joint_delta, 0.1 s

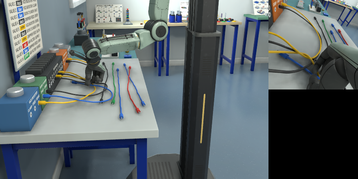R joints -24 0 87 -34 -102 139, 457 18 859, 28 -5 -96, -38 -92 -6, 0, tips 22 43 129, 25 67 131, 8 53 89, -14 49 80. Torso joints 829. Base. Camera 275 1443 1357, -3 -94 -35, -100 4 -1

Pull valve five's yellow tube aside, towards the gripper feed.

R500500499500501500501t500503500i501495500m500500499r500500500 B500500500
